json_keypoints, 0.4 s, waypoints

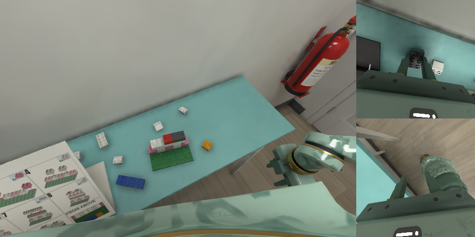R 202 -343 71, 1 1 -100, -100 3 -1, 48. L 324 604 20, 1 0 -100, 36 -93 0, 30. Base. Head -9 57. Camera 115 -11 620, 53 -8 -84, -15 -99 0
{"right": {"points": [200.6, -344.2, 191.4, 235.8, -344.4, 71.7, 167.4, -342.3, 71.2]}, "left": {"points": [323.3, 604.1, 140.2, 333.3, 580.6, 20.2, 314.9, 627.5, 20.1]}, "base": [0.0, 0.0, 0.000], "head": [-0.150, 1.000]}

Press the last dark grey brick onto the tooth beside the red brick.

{"right": {"points": [200.8, -343.8, 191.5, 235.9, -344.1, 71.7, 167.5, -342.0, 71.2]}, "left": {"points": [327.9, 587.0, 193.8, 331.8, 577.5, 73.8, 325.4, 596.6, 73.8]}, "base": [0.1, 0.1, 0.001]}
